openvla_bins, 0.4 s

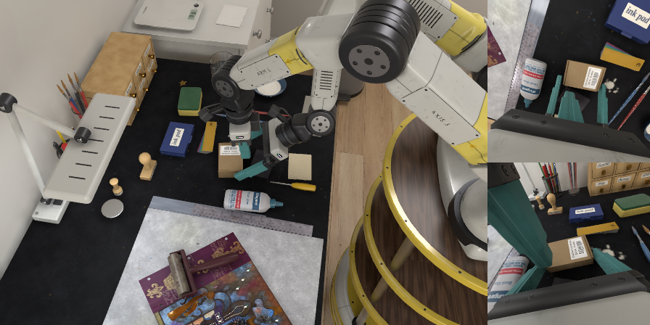R -11 -12 1224, -78 39 49, -2 -80 60, 110. L 5 -25 1159, 10 60 79, 1 -80 60, 0. Camera 993, -1 -60 -80

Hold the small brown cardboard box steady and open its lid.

128 128 128 128 128 128 255 135 115 157 127 127 125 0
